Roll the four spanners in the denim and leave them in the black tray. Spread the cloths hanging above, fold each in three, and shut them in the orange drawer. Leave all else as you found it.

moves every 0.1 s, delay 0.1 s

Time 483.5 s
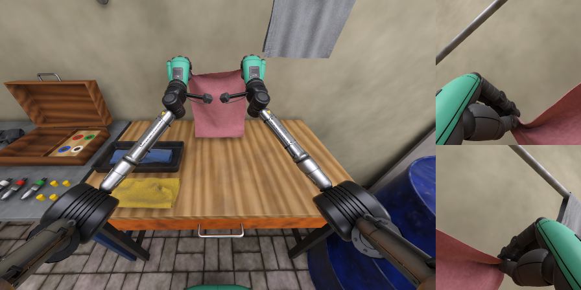C542 R529539407501526596500404526000t516546624i523553626m504549626r487547621l472549609e569578285 L472539408501526596500596474000t517456625i523446627m507454625r487453622l472451610e430579286 E500534

R500506481497500500500 L500506481497500500500
R500506480497500500500 L500506481497500500500
R500507482497500500500 L500507482497500500500
R501508484497500500500 L500508484497500500500
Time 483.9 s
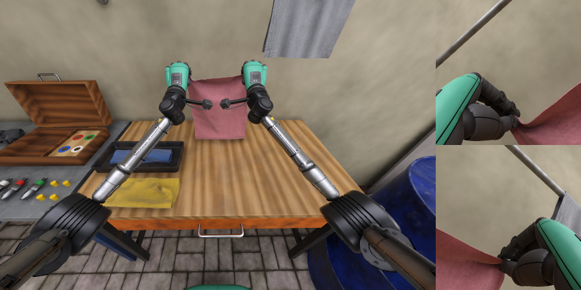C542 R529543400501530595500405530000t516546624i523553626m504549626r487547621l472549609e573582281 L472542400501531595500595469000t517456625i523446627m507454625r487453622l472451610e425582282 E500534

R500509485497500500500 L500509485497500500500
R500510485496500500500e511504492 L500509485497500500500
R500509485496500500500e511503493 L500510484496500500500
R500510485497501500500e510504492 L500509485496500500500
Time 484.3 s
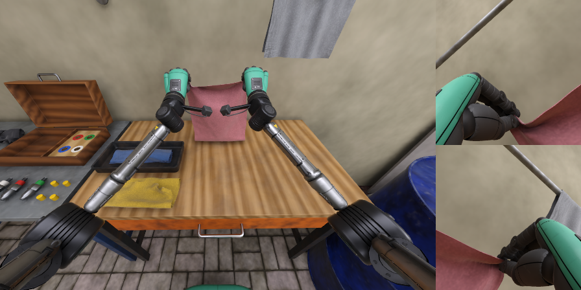C542 R529547393501535594501406535000t516546624i523553626m504549626r487547621l472549609e577584277 L472546394501535594500594465000t517456625i523446627m507454625r487453622l472451610e422585278 E500534

R500511485497501500500e508505491 L500511485496500500500
R500511486496500500500e507505491 L500511486496500500500
R500512486496500500500 L500512486496500500500
R501511486496500500500 L499511486497500500500
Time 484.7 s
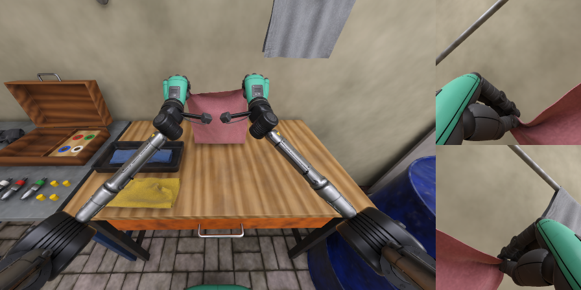C542 R529551387501540592501408540000t516546624i523553626m504549626r487547621l472549609e580586274 L472551387501540592500592460000t517456625i523446627m507454625r487453622l472451610e418587274 E500534

R500512487497500500500 L500511487497500500500
R500510489497500499500 L500510489497500500500e493502494
R500509492 L500509492497500500500
R500506494498500500500 L500506494
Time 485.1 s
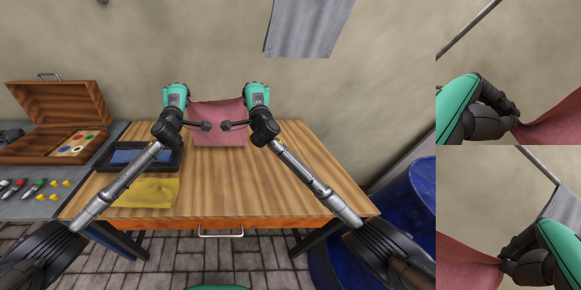C542 R529556381501544590500410544000t516546624i523553626m504549626r487547621l472549609e583589270 L472556382501544590500590456000t517456625i523446627m507454625r487453622l472451610e416589270 E500534

R500504497 L500504497
hold
hold
R500499500
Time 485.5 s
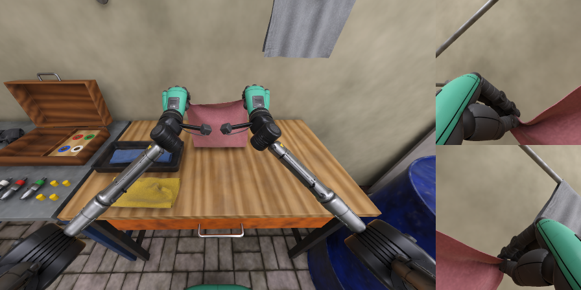C542 R529558380501545589500411545000t516546624i523553626m504549626r487547621l472549609e583589269 L471558380501545589500589455000t517456625i523446627m507454625r487453622l472451610e415590269 E500534

hold
L500499499
R500499499
hold
hold
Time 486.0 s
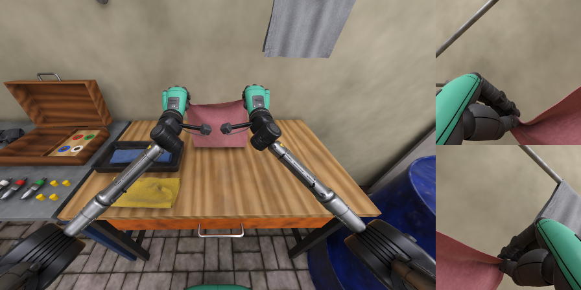C542 R529558380501545589500411545000t516546624i523553626m504549626r487547621l472549609e583589269 L471558380501545589500589455000t517456625i523446627m507454625r487453622l472451610e415589269 E500534

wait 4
R500503496499500500500 L500503496498500500500
R500506492498500500500 L500506492497500500500
R500510487496500500500 L501510488497500500500
R500513484496500500500 L501512486496500500500
